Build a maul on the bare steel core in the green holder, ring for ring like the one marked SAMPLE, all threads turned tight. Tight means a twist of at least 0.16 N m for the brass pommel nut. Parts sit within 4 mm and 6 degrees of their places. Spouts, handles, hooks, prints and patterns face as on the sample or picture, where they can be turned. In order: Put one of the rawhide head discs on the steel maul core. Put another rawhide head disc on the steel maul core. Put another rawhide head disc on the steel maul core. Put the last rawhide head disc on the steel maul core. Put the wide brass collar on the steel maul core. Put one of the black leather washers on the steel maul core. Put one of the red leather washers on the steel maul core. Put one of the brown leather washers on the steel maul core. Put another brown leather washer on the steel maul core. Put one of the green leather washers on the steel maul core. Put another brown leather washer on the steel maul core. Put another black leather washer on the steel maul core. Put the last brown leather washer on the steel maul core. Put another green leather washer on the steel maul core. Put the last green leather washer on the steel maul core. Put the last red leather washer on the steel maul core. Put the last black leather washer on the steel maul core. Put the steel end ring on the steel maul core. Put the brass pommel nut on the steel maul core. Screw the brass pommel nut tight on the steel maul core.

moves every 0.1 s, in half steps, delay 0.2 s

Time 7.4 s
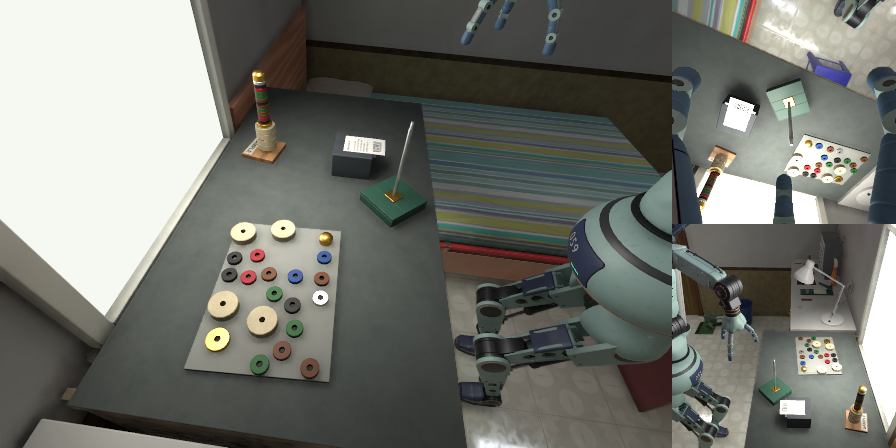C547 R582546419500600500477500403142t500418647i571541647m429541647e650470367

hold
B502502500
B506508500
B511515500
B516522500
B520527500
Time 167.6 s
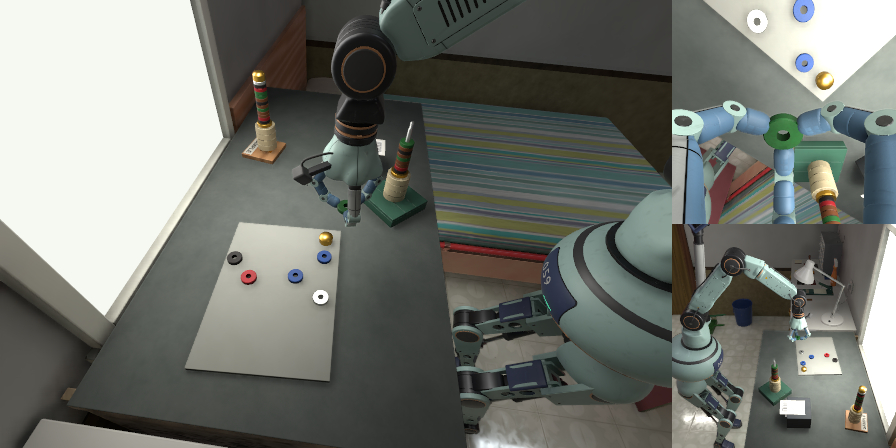C547 R511597353499600500489500599026t500479632i518510631m482510631e584488345

R560462585i491494494m508494495
R560464587
R560468587
R560470585
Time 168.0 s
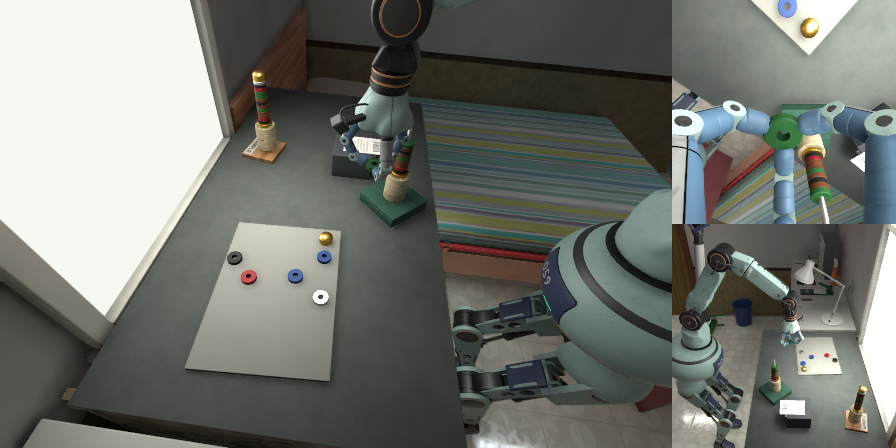C547 R523589372500600500489500599026t500479632i518510631m482510631e595481350

R560476585
R557482583
R548490570
R535498551
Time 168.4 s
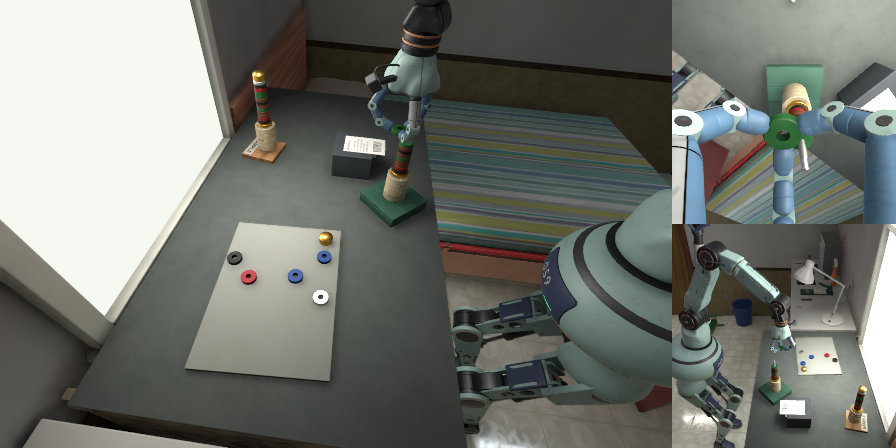C547 R536582391500600500489500599026t500479632i518510631m482510631e603478354

R519500529
R505500510
hold
hold
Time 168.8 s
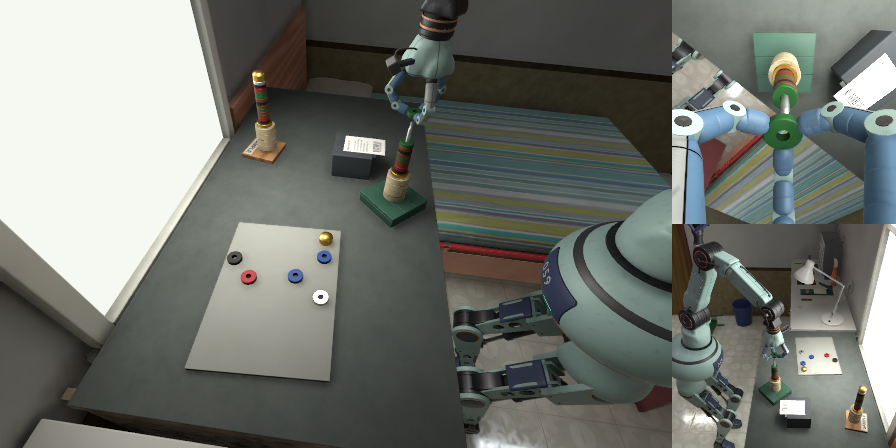C547 R544581403500600500489500599026t500479632i518510631m482510631e605477357

hold
R500510500
R500520502
R500520502
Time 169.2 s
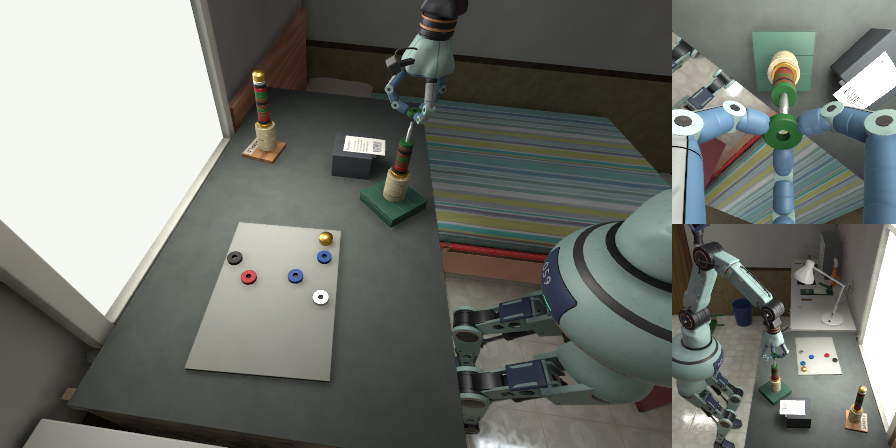C547 R544581403500600500489500599026t500479632i518510631m482510631e605477357

R500514500
R500514498
R500518498
R500522500
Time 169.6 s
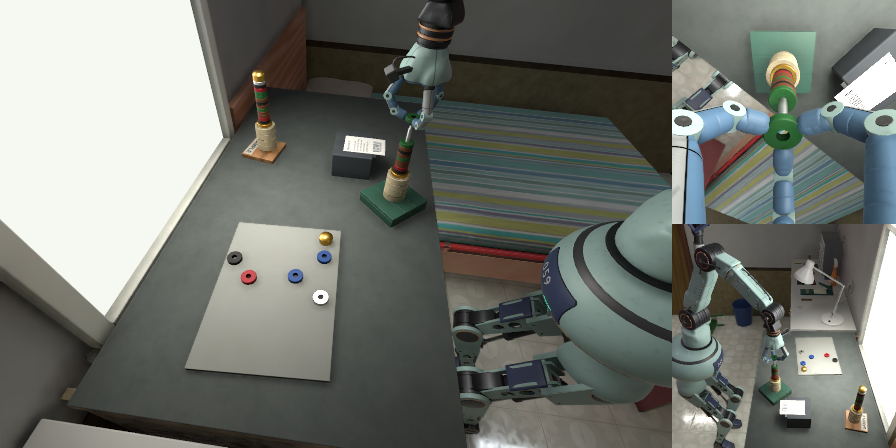C547 R544585403500600500489500599026t500479632i518510631m482510631e604478358

R498526502
R500534500
R500538500
R500532500
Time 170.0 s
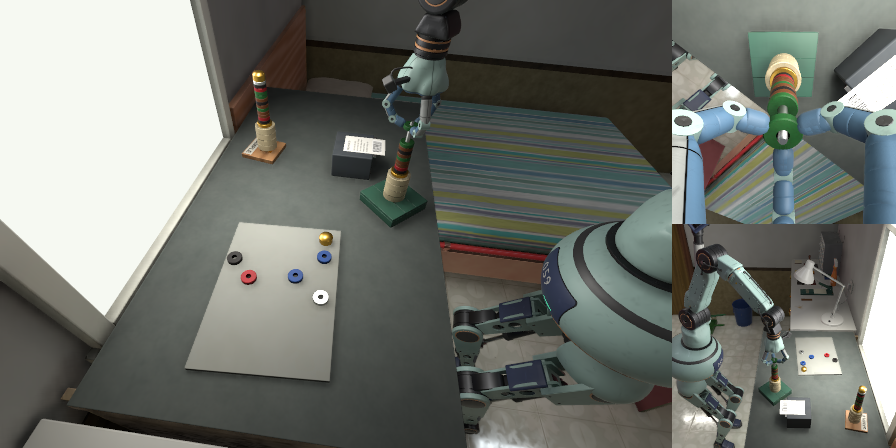C547 R544589403500600500489500599026t500479632i518510631m482510631e602480359

R500522500
R500512500
hold
Rt500505498i492493494
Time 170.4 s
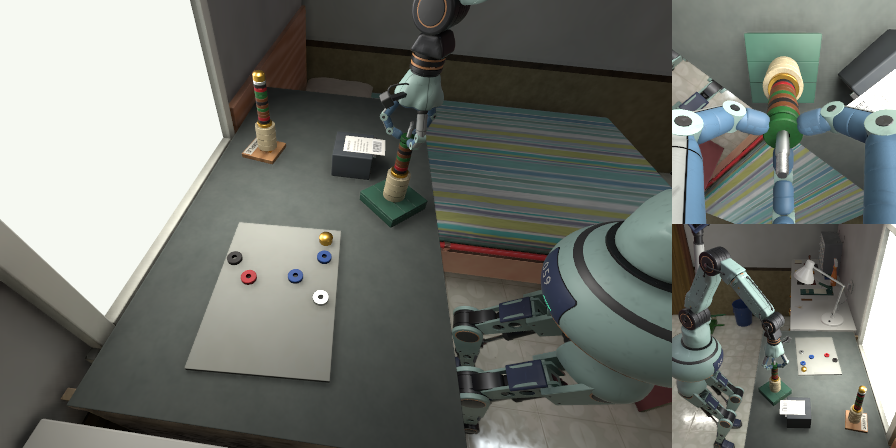C547 R544596403500600500489500599026t500479632i518510631m482510631e599481361

hold
Rt500504499i494495496m506496497
R500500500t500502500i497499499m502499499
Rt500499500i501501500m499501500
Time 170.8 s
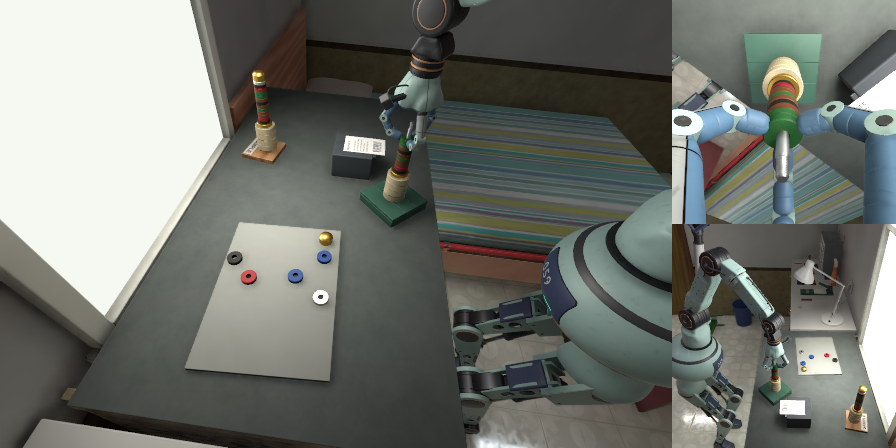C547 R544596403500600500489500599026t500478631i518509631m482509631e599482361

R500498500t500497500i502502500m497502500
R500494500t500495501i504502500m496502500
R500482498t500494501i506503501m495503501
R499470490t500496500i504503501
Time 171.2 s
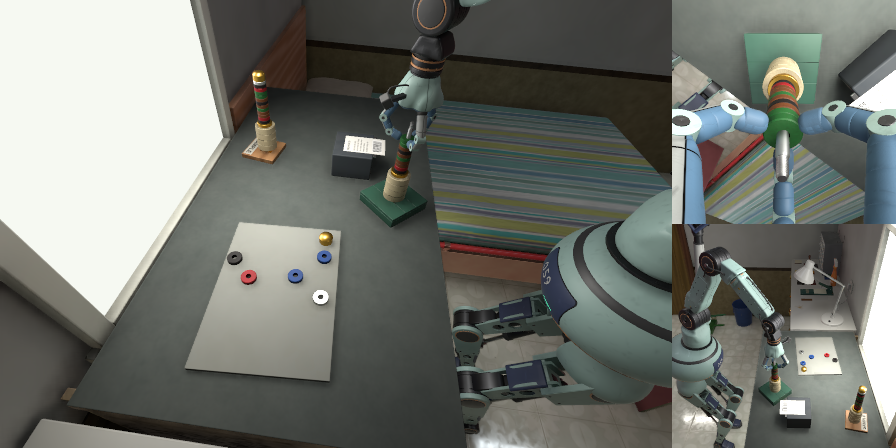C547 R544596403500600500489500599029t500477632i519511632m480511632e599481361

R491468463500498500500
R478476434
R455494424500494500500
R437512425500492502500
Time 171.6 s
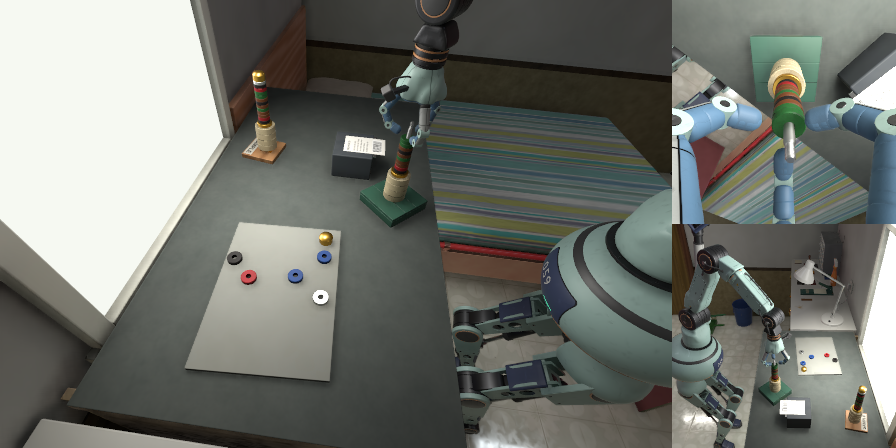C547 R543591400500600500488500599040t500471632i524514632m476513632e602479358

R426524434500490502500m500501500
R420528439498490502500
R421534445498490500500
R419536449500490500500
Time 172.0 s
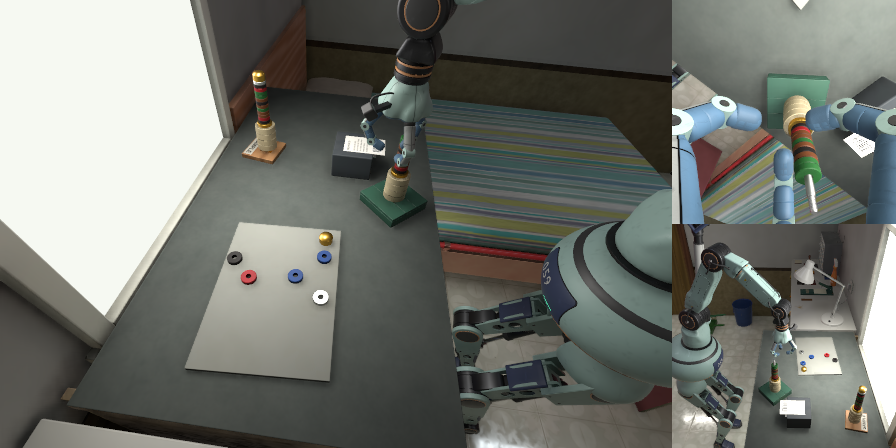C547 R531592383499600501483499598040t500471632i524514632m476514632e597481353

R417536451500492502500
R417538451498492504500
R420540453498490502500
R420542455500490502500
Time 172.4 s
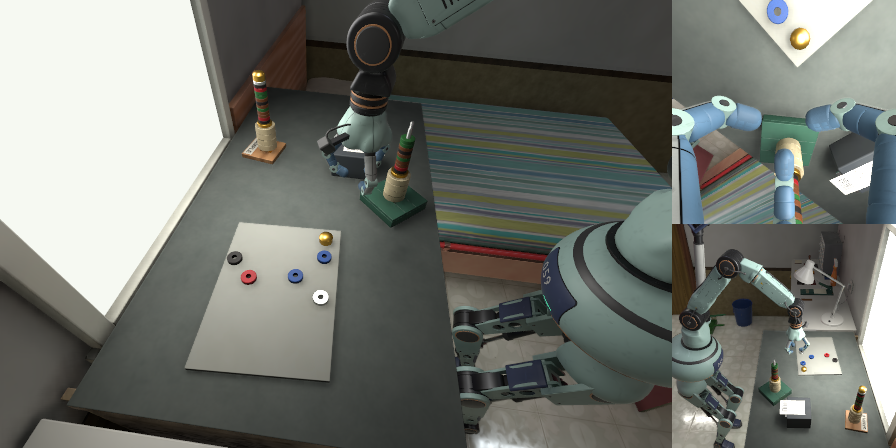C547 R513600371500600501476499597041t500471632i524514632m476514632e584489352

R418544457500490502500
R418544457500490502500
R420546459500492504500
R420548459500492504500
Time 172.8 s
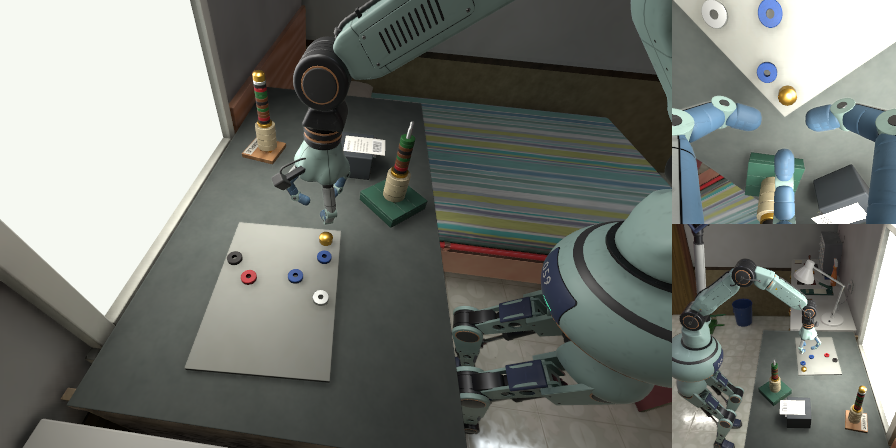C547 R495609360499600501469499595041t500471632i524514632m476514632e570502349

R422550459498490502500
R422554459498490502500
R426556462500490502500
R435554465500492502500
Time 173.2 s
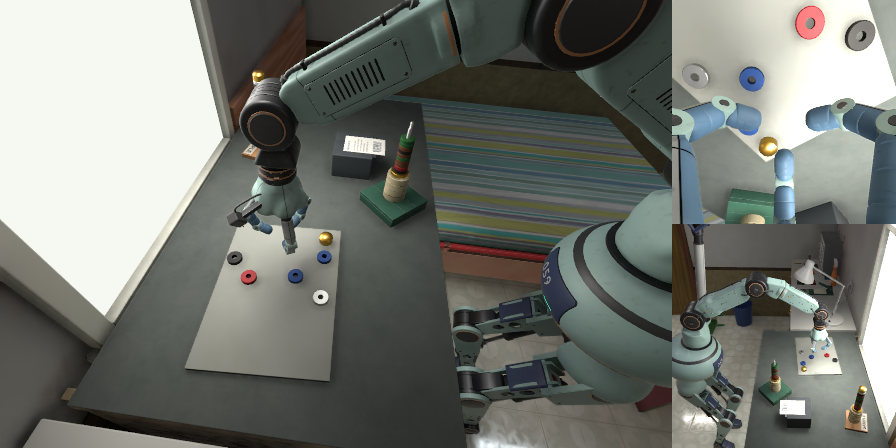C547 R478620350499600501462499593041t500471632i524514632m476514632e558521344

R451546472500494504500
R466538481500494504500
R483520489
hold
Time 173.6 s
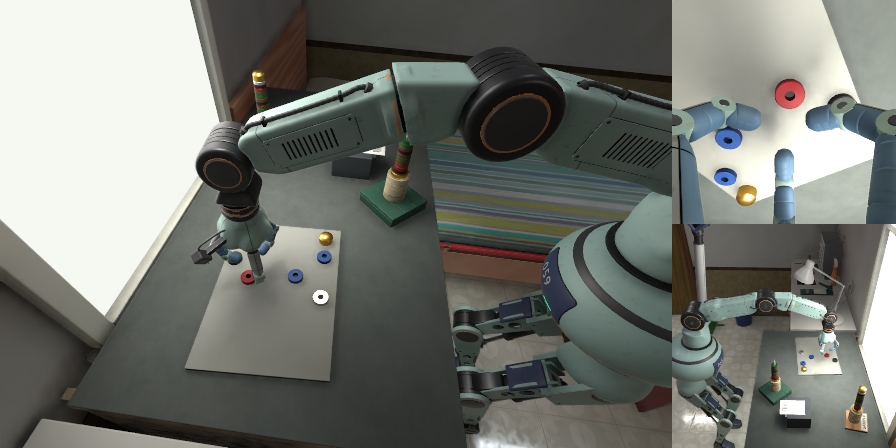C547 R464631342498600501457499590041t500471632i524514632m476514632e549545340

hold
hold
R500520502
R498540504
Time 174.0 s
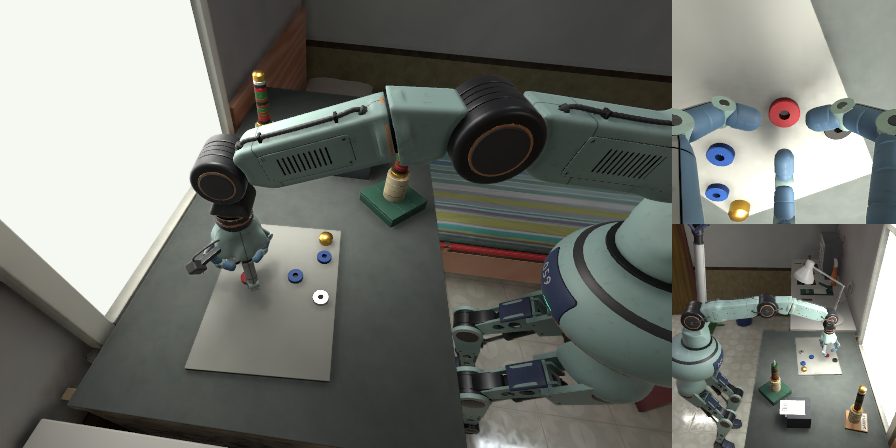C547 R462634341497600501455498589041t500471632i524514632m476514632e548550339

R498544504
R500532500
R500516500
R500506500
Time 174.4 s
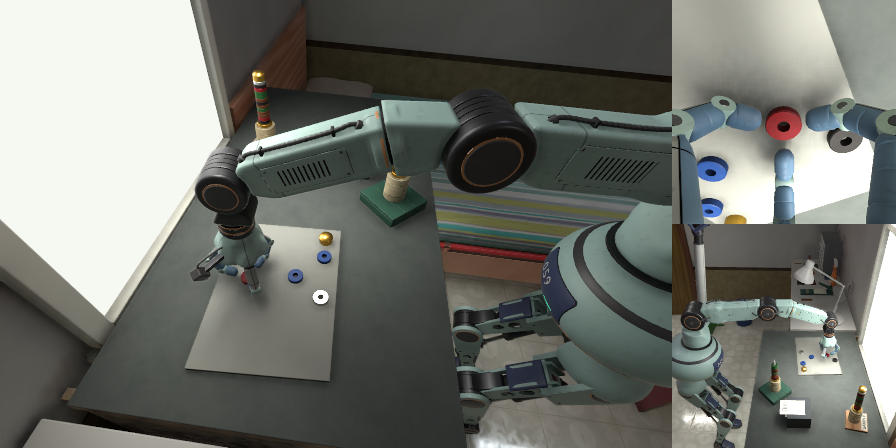C547 R462640341497600501455498589041t500471632i524514632m476514632e548555339

Rt500500501
Rm499500501
Rt500505501i496498500m503498501
hold
Ri496497500m504498500
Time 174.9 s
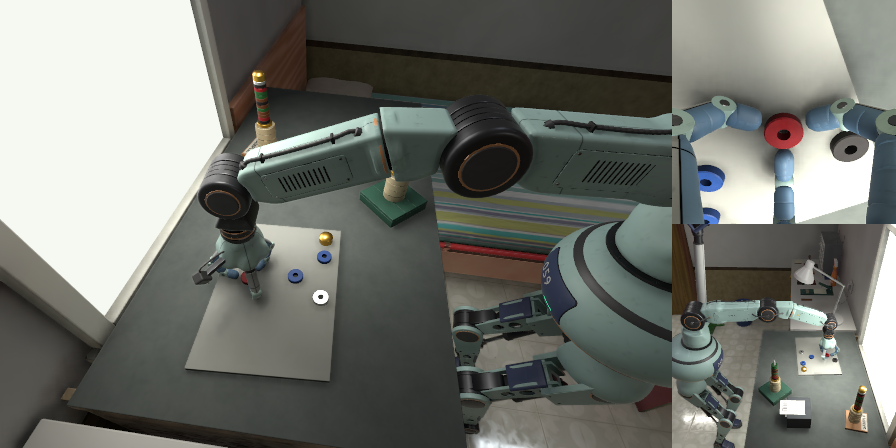C547 R462642341497600501455498589040t500471632i524514632m476514632e548556339

Rt500503500i496497500m504498500
Ri496497500m504498500
Rt500503500i496498500
Rt500499500i499500499m500500501
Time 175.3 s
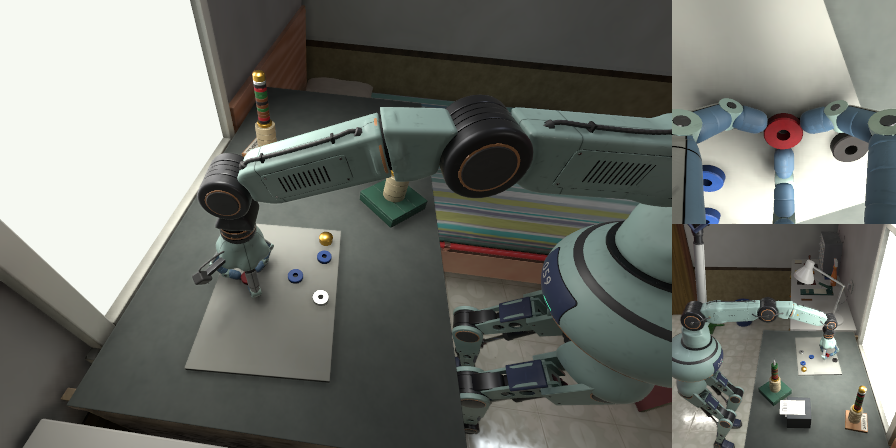C547 R462642341497600500455498589031t500476632i520511632m480512632e548556339

Rt500502499i496498497m504498498
Rt500505497i492495494m508495495
Rt500507496i490494493m510494494
R500502500t500506497i491495495
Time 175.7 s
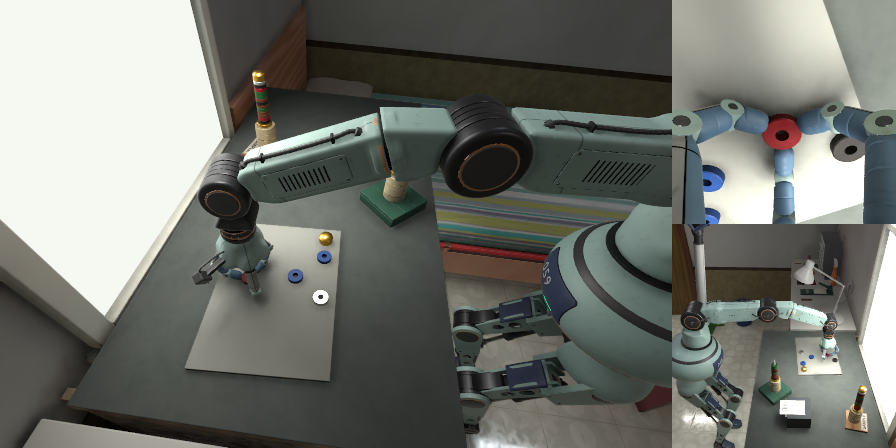C547 R462642341497600500455498589028t500477632i518510632m481511632e548556339

hold
hold
R502482502
R506460505500502500500
